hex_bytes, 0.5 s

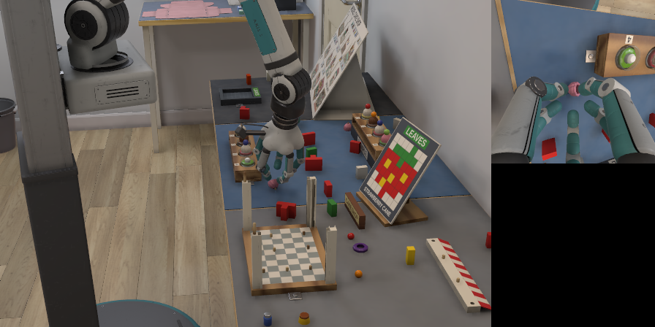R 56 702 1467, -13 95 27, 74 -9 67, 34, tips 0 -25 146, 24 -7 147, 15 20 147, -15 20 147, -24 -8 147. Base. Camera 756, -1 42 91, 100 3 0

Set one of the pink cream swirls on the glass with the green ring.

7FD7FA9778138087CCC8D800800800800800800800800800800800800800800800800800800
